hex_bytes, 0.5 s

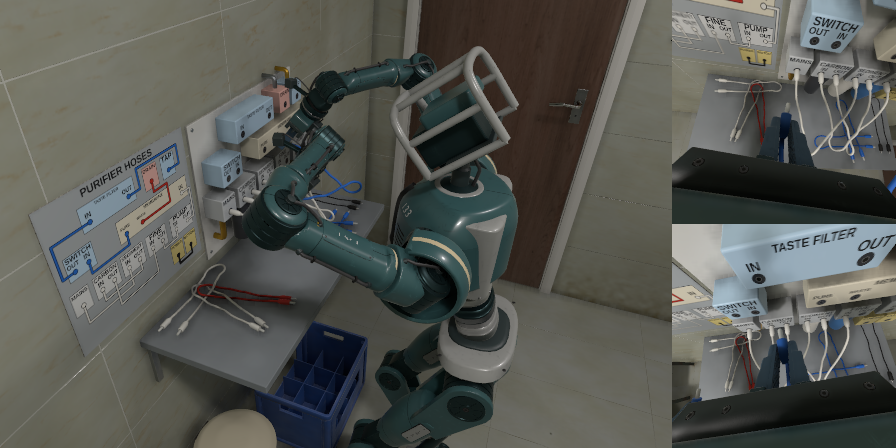R -131 555 1212, -59 78 20, 30 -1 95, 13. L -127 606 1031, -54 78 32, 50 -1 87, 13. Base. Camera 1763, 1 56 83, 100 -1 0

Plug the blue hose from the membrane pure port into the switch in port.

6BABA2AC784174F7AFFFF7FC80D806800800800FFF800800800
